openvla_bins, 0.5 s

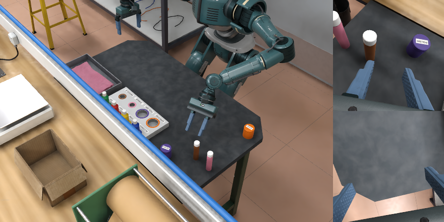R -187 -414 1903, 1 79 62, -76 41 -51, 110. L 110 78 1503, -36 93 8, -86 -36 37, 46. Base. Camera 1212, -1 -71 -71

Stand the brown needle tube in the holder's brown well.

128 128 128 128 128 128 255 147 143 113 128 121 121 106 128 128 128
